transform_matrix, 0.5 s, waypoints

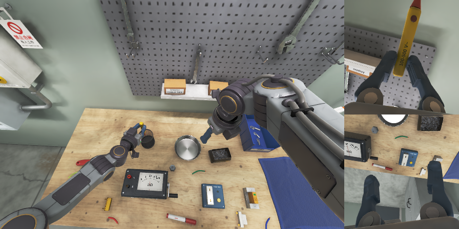R 344 -226 399, 0 0 -100, 0 -100 0, 72. L 568 -10 213, 70 -60 -38, 65 76 1, 14. Base. Camera 225 -27 797, 51 -21 -84, -39 -92 0
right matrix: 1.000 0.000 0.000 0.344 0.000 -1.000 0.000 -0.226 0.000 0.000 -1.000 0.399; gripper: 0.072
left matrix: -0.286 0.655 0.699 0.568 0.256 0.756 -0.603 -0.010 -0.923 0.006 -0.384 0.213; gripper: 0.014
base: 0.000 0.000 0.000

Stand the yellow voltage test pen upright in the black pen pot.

left matrix: -0.371 0.658 0.655 0.587 0.334 0.753 -0.567 -0.025 -0.866 0.008 -0.500 0.138; gripper: 0.000
